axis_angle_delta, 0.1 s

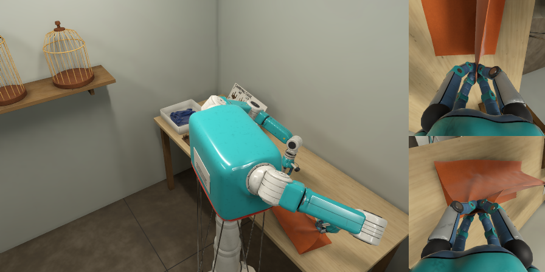R 376 -199 143, -19 57 -80, 78 58 22, 0, tips 0 -6 123, 6 0 124, 0 6 125, -8 0 125. L 397 161 144, -24 -4 -97, -68 -70 20, 0, tips 0 6 124, 8 0 124, 0 -7 124, -5 0 127. Base. Camera -420 -893 1353, 26 76 -59, 94 -34 -2

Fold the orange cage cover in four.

right position: 0.7 -0.1 -0.7; rotation: -0.45 0.89 0.00 0.8; thumb: 0.0 2.1 -1.6; index: -3.3 0.0 -2.9; middle: 0.0 -3.4 -2.9; ring: 3.5 0.0 -2.9
left position: 0.8 0.0 -0.7; rotation: 0.25 0.97 0.00 0.6; thumb: 0.0 -2.6 -1.8; index: -3.3 0.0 -2.8; middle: 0.0 3.3 -2.8; ring: 3.9 0.0 -3.2
base: 0.0 0.0 0.0
